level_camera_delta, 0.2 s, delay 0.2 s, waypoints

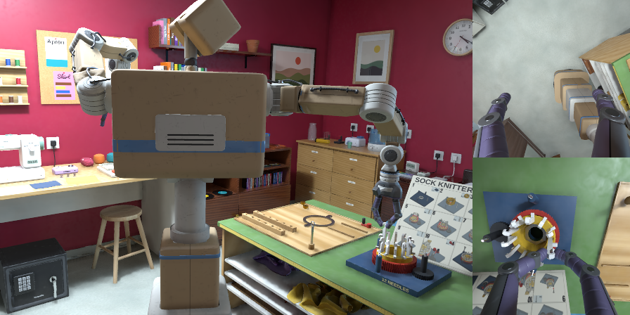R 509 449 1240, -1 100 0, -62 0 79, 7, tips 0 -13 146, 0 11 146. L -470 175 1597, 0 100 0, 99 0 12, 126, tips 0 75 146, 0 -74 147. Base. Camera 1380, 0 19 98, 100 -2 0

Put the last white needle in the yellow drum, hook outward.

R499500502500500500493t500512494i500481491 L500499500500500500500 B500500500
